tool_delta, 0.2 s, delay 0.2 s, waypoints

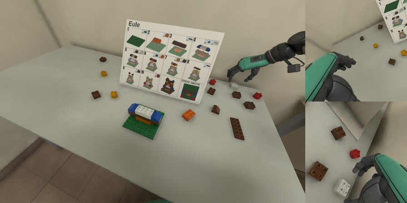R 466 320 482, 19 96 23, -93 10 35, 57, tips 15 10 125, 24 82 126, 6 83 125, -10 40 66, -22 39 59. L -352 50 225, 1 100 0, -2 0 -100, 96, tips 15 12 123, 21 -106 124, 4 -106 125, -13 -107 122, -28 -104 102. Base. Head -9 29. Camera 383, 4 73 68, 100 -5 0

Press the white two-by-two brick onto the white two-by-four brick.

R496499512499499498501t500500500i500500500m500500500r500499499l500500500 L500500500500500499500 B500500500 E500500
